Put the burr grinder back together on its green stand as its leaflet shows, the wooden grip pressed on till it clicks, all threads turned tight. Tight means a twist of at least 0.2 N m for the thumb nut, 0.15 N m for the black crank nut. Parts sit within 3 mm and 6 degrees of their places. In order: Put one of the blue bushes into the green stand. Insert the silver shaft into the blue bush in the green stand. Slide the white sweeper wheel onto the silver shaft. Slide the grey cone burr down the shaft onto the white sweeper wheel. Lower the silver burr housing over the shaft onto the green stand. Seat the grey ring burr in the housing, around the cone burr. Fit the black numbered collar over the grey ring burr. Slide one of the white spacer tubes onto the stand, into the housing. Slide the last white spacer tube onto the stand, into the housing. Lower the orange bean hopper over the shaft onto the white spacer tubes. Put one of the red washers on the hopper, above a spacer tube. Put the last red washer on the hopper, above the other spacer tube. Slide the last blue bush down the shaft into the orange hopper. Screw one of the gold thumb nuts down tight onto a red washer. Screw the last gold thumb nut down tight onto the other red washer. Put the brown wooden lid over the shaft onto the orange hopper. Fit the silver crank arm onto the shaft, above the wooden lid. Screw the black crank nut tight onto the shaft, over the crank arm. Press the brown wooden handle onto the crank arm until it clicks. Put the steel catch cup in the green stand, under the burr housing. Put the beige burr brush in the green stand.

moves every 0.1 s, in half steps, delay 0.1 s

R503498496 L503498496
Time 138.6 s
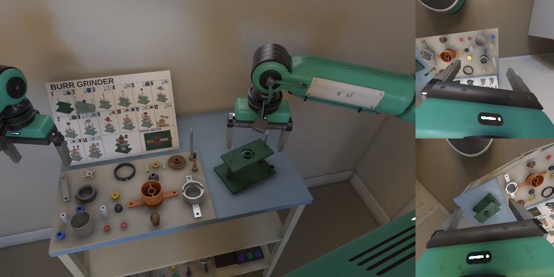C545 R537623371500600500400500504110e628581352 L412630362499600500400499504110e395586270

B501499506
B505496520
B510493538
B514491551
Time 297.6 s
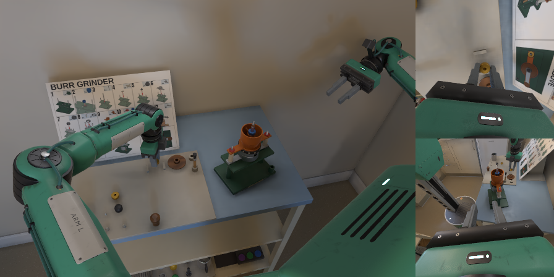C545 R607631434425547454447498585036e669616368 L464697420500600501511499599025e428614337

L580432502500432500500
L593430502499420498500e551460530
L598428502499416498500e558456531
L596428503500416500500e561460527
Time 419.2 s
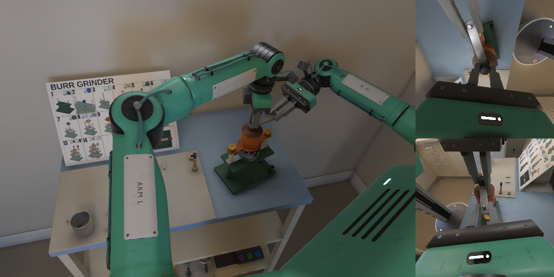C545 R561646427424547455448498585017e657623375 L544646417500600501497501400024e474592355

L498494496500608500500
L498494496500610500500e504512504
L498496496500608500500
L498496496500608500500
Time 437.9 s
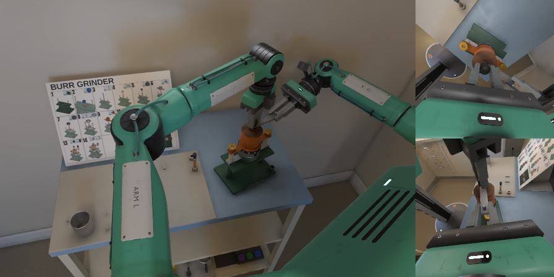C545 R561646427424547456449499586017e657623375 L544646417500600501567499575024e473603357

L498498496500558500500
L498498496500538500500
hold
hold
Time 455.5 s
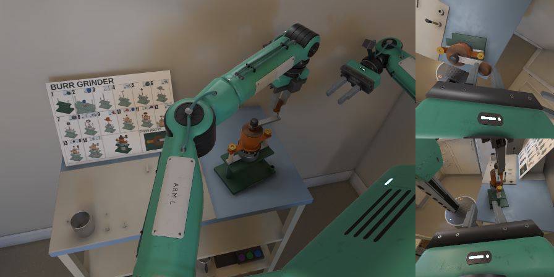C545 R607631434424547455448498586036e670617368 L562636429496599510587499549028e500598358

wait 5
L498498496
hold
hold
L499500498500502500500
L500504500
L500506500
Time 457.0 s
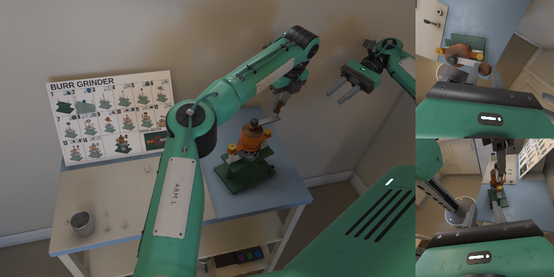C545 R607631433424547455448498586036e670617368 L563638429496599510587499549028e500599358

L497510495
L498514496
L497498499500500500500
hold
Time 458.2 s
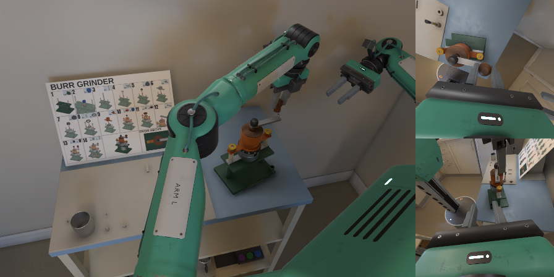C545 R607631434424547455448498586036e670617368 L563636429495599509587499549028e501598358

hold
L496498497
hold
L500502496501500497500
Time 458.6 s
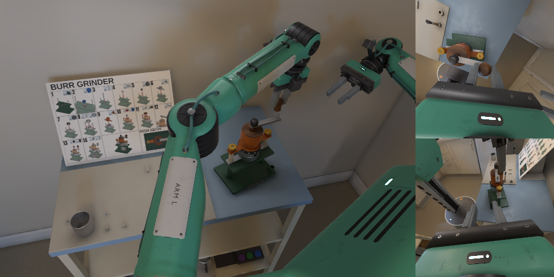C545 R607631433424547455448498586036e670617368 L562635429495599510587499549028e501598358

L499506494
L497508495
L497508495
L498508496
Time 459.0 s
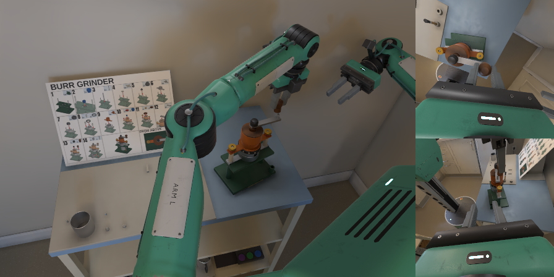C545 R607631433424547455448498586036e670617368 L563637429496599510587498549028e500599358

L498506496
L498508496
L498510496
L496514497
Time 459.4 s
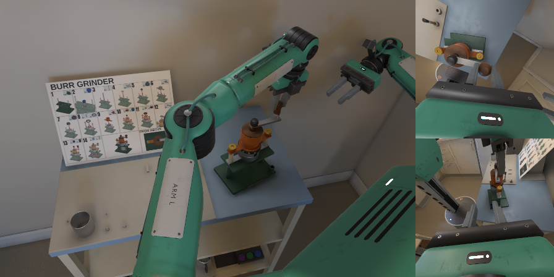C545 R607631433424547455448498586036e670617368 L563638429497599510587498549028e499600358

L496518497
L497498499500500500500
L498492496
hold
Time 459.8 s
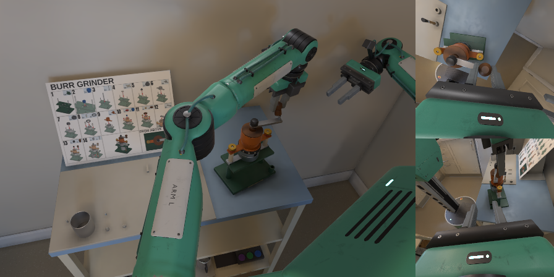C545 R607631434424547455448499586036e670617368 L563639429497599510587498549029e499600358

hold
L498496496
hold
L498494496
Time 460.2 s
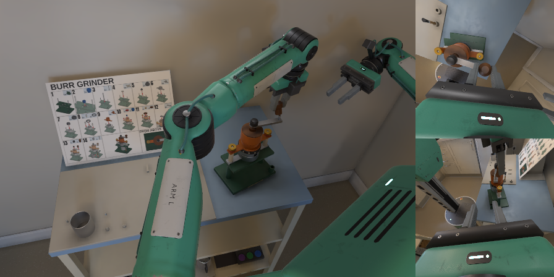C545 R607631433424547455448498586036e670617368 L563638429497599510587498549028e499600358

L498484496
L498476496501500502500
L497482495
L498492496500500500500
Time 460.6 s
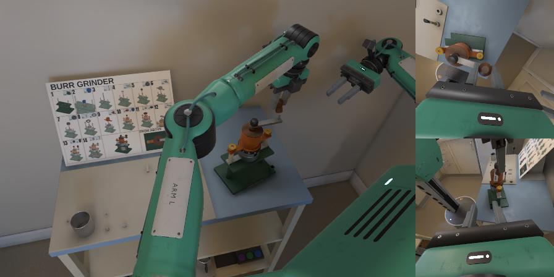C545 R607631433424547455448498586036e670617368 L563636429496599510587498549028e500599358

L496498497
L496500497
L498500496503500501500
L500500491513500507500
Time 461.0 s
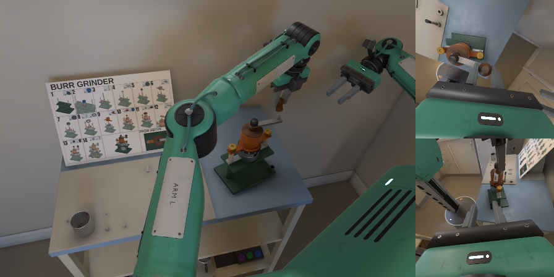C545 R607631434424547455448498586036e670617368 L563635429496599510587498549028e500598358

L500502487524500512500
L503504483533500517500
L503504483534500519500
L503502485530500516500e498482496
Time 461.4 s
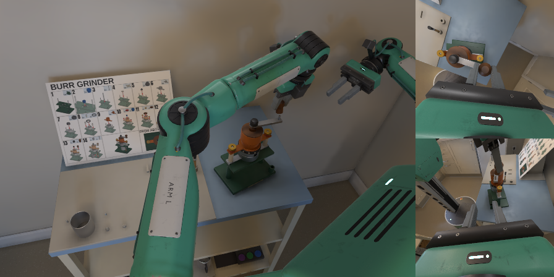C545 R607631433424547455448498586036e670617368 L563636427488596526587498549028e496597358

L504500489523500511500
L501500493513500507500
hold
hold
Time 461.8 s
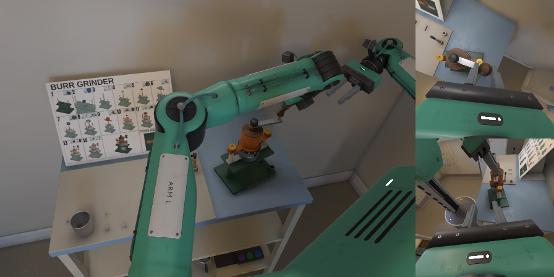C545 R607631433424547455448498586036e670617368 L564637425478588542588498548028e495593357

hold
L496500497503500501500
L496502497
L496504497503498501500
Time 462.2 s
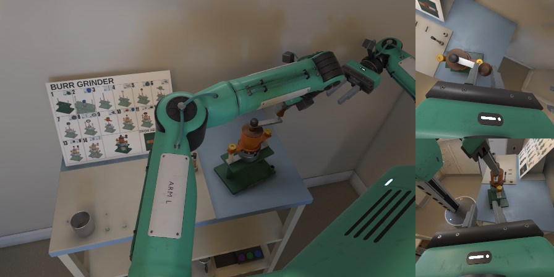C545 R607631433424547455448498586036e670617368 L564637425478588543588499548028e495593357

L498504496503498501500
hold
L498500496
L497502499
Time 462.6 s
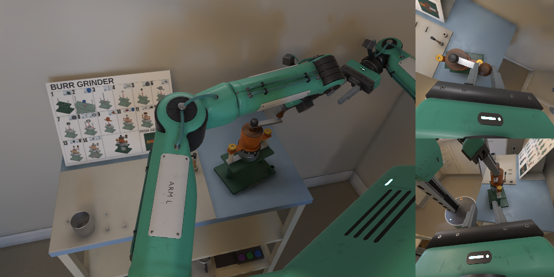C545 R607631433424547455448498586036e670617368 L564638425477587544587499549028e495594357

hold
L498498496
L498498496
hold
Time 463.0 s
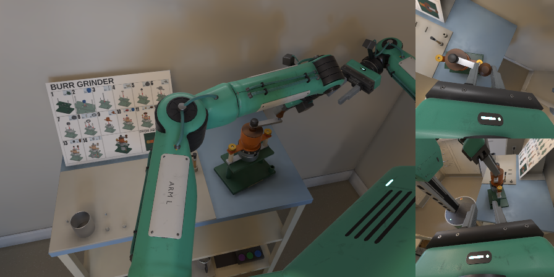C545 R607631433424547455448498586036e670617368 L564638425477587544587498549028e495594357

hold
hold
hold
hold
L498496496502502499500
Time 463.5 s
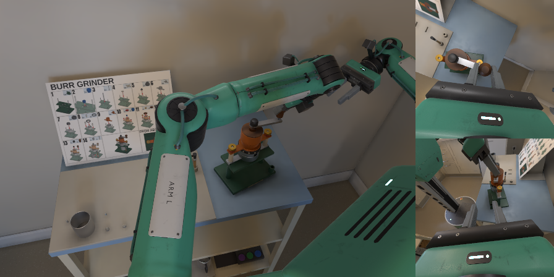C545 R607631433424547455448498586036e670617368 L564638425477587544587499549028e495594357

L498494496
L497494499503502496500
L499496498504504494500
L499498498504504494500
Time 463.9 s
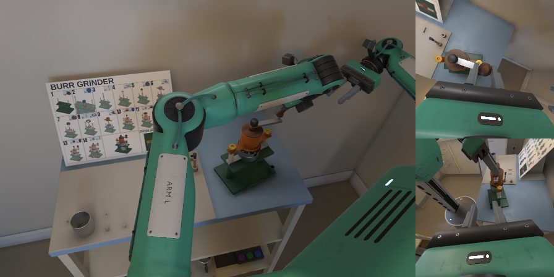C545 R607631433424547455448498586036e670617368 L564637425479587545588496547028e493594357

L498500496
L498502496
L499502498
L499502498
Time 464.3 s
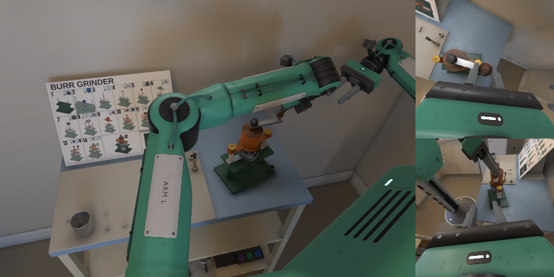C545 R607631433424547455448498586036e670617368 L564638425482586547588494546028e491594357

L498504496
hold
L499502498
hold
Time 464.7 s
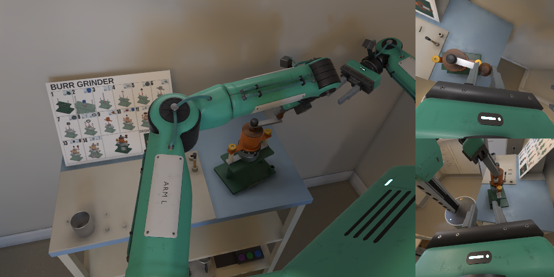C545 R607631434424547455448498586036e670617368 L564639425481586547588494546028e491595357

hold
hold
L498502496
L499504498
L499506498500500500500
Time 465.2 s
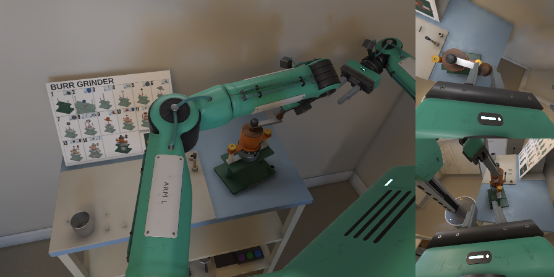C545 R607631433424547455448498586036e670617368 L564639425481586547588494546028e491595358

L499506498
L500504496
hold
hold
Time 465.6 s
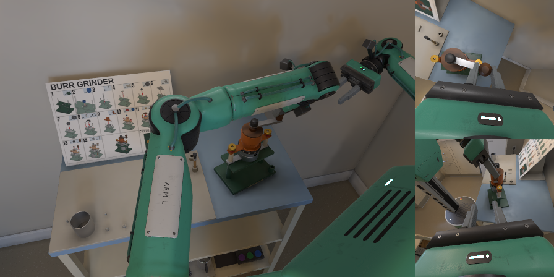C545 R607631433424547455448498586036e670617368 L564641425481586547588495546028e492596358

L499498498
hold
L499502498
L499506498
L499508498
L499512498
